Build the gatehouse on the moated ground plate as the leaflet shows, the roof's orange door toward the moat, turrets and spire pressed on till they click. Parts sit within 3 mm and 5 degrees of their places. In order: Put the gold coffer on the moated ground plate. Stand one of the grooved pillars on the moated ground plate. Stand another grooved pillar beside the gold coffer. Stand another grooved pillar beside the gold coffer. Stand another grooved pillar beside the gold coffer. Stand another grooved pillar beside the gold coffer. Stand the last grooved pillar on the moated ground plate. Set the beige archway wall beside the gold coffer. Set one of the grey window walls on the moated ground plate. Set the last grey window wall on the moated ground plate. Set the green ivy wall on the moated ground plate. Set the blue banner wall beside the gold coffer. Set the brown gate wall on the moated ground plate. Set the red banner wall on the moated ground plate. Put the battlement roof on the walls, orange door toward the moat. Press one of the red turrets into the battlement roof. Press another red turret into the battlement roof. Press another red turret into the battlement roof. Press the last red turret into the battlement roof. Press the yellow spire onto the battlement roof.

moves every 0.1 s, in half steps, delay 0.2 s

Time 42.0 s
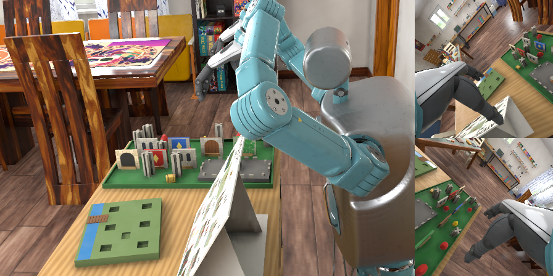C523 R511608654500600500401500513096t515488623i521606624m504606625e565614688 L503599546500600500599500487096t515512623i521394624m504394625e519587480

hold
R502496501 L502496501
R503484499e503486499 L504484499e506486500
R504468499e508470496 L504468499e511472500
R505456498501500503500e506460494 L504456499501500503500e512464502
R503448499e499458491 L503450499e511462506
R500452500e499460491 L500454500e511462504
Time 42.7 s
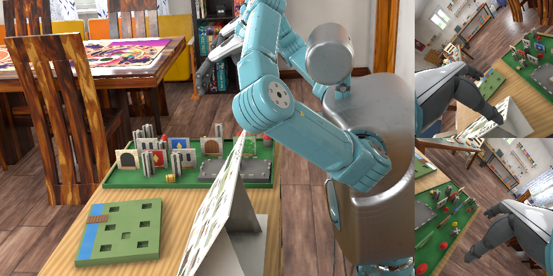C523 R512603654500600500401500513096t515488623i521606624m504606625e566611688 L504594546500600500599500487096t515512623i521394624m504394625e520584480

R500460500e503462492 L500460500e509464503
R500462500e504464495 L500460500e509464503
R500460500e505462493 L500460500e509464503
R500460500e505462493 L500460500e509464503
R499460502e505462493 L500460500e508466503
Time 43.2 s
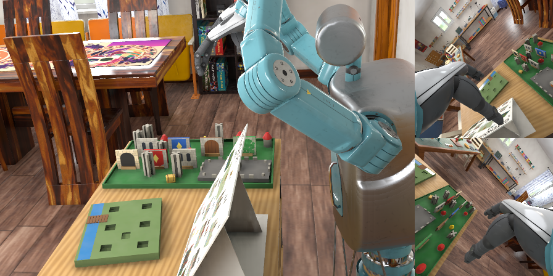C523 R512591654499600500401499513096t515488623i521606624m504606625e566600686 L504582546499600500599501487096t515512623i521394624m504394625e523574481

R499462502e504462495 L498462499e508464503
R498460499e505460493 L498460499e508462503
R498456499e503458492 L497456501e509460503
R498458499e503458492 L497458501e509462505
R496468501499500497500e504464495 L496468501499500497500e506468502
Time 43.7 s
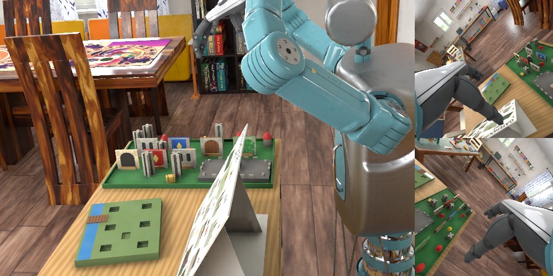C523 R512580654499600500401499513096t515488623i521606624m504606625e567589684 L504570546499600500599501487096t515512623i521394624m504394625e526564482

R496480501e507472498 L496480501e503474499
R496492501 L496492501
hold
hold
R500498500 L500498500
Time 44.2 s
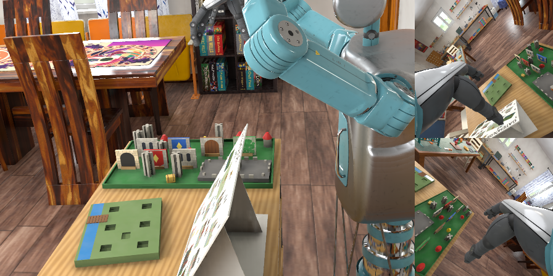C523 R511574654500600500401500513096t515488623i521606624m504606625e568581683 L503565546500600500599500487096t515512623i521394624m504394625e527557482

hold
B500500501
B501502507
B503506519
B506511533
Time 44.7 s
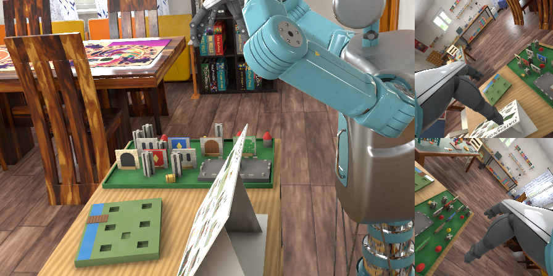C523 R511574654500600500401500513096t515488623i521606624m504606625e568581683 L503565545500600500599500488096t515512623i521394624m504394625e527557482

B508515545
B510519555
B511522563
B511523568
B511524572
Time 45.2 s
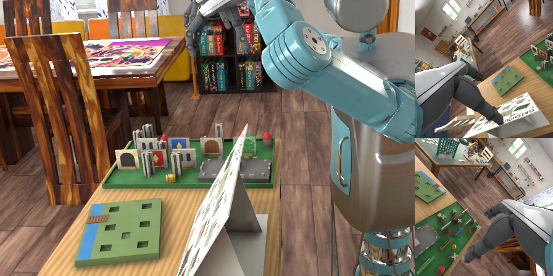C523 R491574628500600500400500496096t515488623i521606624m504606625e547581669 L501565520500600500600500504096t515512623i521394624m504394625e534557464

B512524572
B512523570
B511522565
B509519557
B508516548
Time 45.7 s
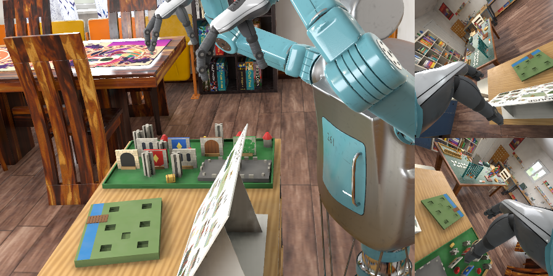C523 R469574579500600500405500469096t515488623i521606624m504606625e511581634 L508565478500600500595500531096t515512623i521394624m504394625e555557433

B506512537
B504508524
B502503511
hold
hold
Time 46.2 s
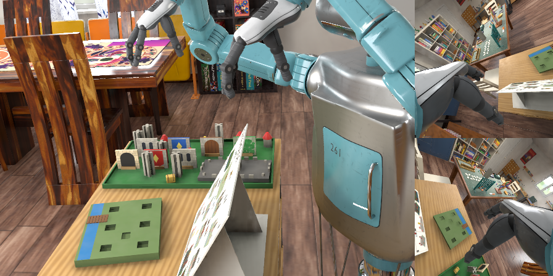C523 R463574551500600500410500456096t515488623i521606624m504606625e495581607 L517565456500600500590500545096t515512623i521394624m504394625e572557417

hold
hold
hold
hold
R498492516t500501501i500499501m500498500e510494514
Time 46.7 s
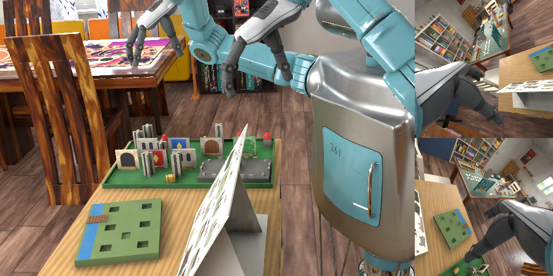C523 R463574551500600500410500455096t515488623i521606624m504606625e495581607 L517565456500600500590500545096t515512623i521394624m504394625e572557417

R495488537500502500500t500507501i500493501m500493500e520490528
R489500571500504500500t500511501i500488501m500488500e531500550
R484522596500506500500t500515501i500486501m500488500e539526567
R484554603500510500500t500513500i500488500m500488500e549542577
R485580595500512500500t500512500i500489500m500488500
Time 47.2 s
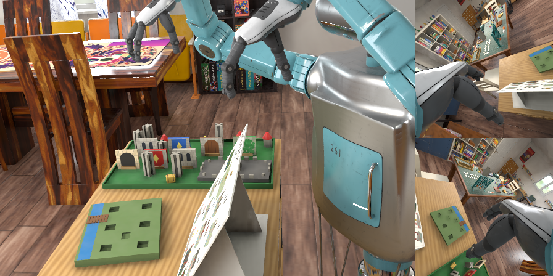C523 R461574562500600500410500457084t515497624i521595626m504597625e498580613 L517565456500600500590500545096t515512623i521394624m504394625e572557417

R488600581500512500500t500506500i500490500m500488500
R491614565500514500500t500506500i500496500m500495500
R493624549500514500500t500505500i500496500m500496500
R493628536500514500500i500498500
R497630526500514500500t500507499i500494499m500496499
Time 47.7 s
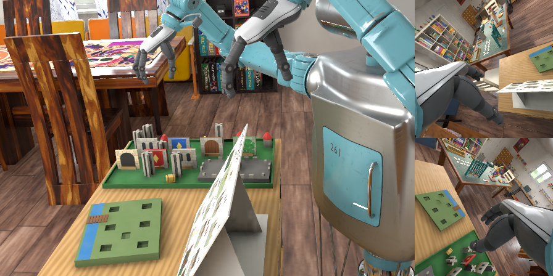C523 R458599584500600500405500468055t515511624i521581626m504582625e516593634 L517565457500600500590500545096t515512623i521394624m504394625e572557417

R497630520500514500500t500501500i500499500m500499500e556508527
R496630516499512502500i500501500e543508518
R498628510497512501500
R500616506498510499500
R499598504500506500500
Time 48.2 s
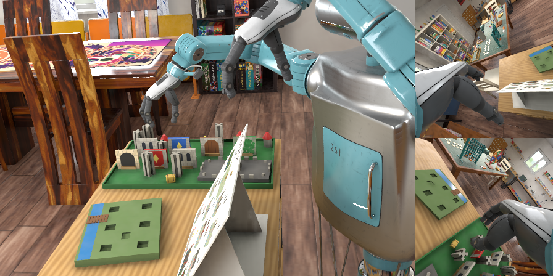C523 R457634590500600500402500480049t515515624i521579625m504580625e533596644 L517565457500600500590500545096t515512623i521394624m504394625e572557417

R500574500
R501552498
R500530500
R499512502
R500506500
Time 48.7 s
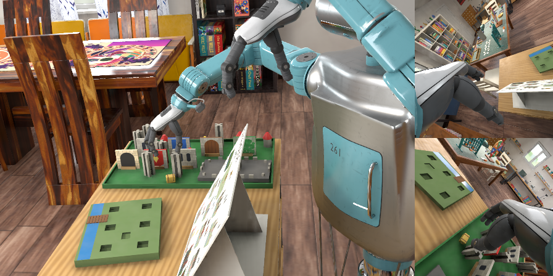C523 R457655590500600500401500484050t515515624i521579625m504580625e534596644 L517565457500600500590500545096t515512623i521394624m504394625e572557417

R500506500
hold
R500502500
hold
hold
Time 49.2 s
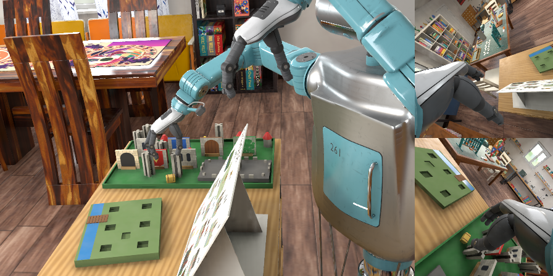C523 R457657591500600500401500484050t515515624i521579625m504580625e534596644 L517565457500600500590500545096t515512623i521394624m504394625e572557417

hold
R501520503i500499500m500499500
R503542503t500509499i500494499m500497499
R502558501500502500500t500502500i500498500m500498500
R500564500t500506500i500496500m500498500
R500560500t501516497i500489498m500493499
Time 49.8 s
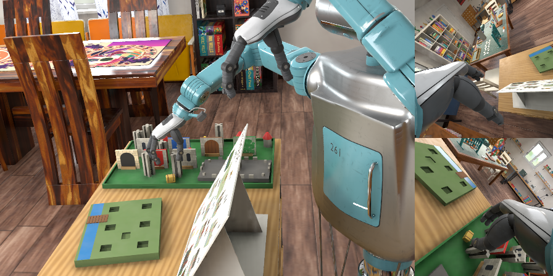C523 R457663591500600500401500484043t515519624i521576625m504578625e533596644 L517565457500600500590500545096t515512623i521394624m504394625e572557417

R502550501t500502500i500498500m500499500
R502532501t500495501i500503501m500500501
R500516500
Ri500503500
Rt500498500
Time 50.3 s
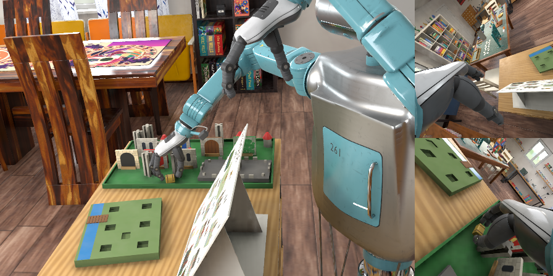C523 R457676591500600500401500484038t515522624i521574625m504575625e529598642 L517565457500600500590500545096t515512623i521394624m504394625e572557417

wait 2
Rt500504499i500498500m500496499
Rt500510500i500492500m500491499
Rt500512500i500489500m500487500
Rt500511500i500489500m500489500
Rt500501500i500499500m500500499
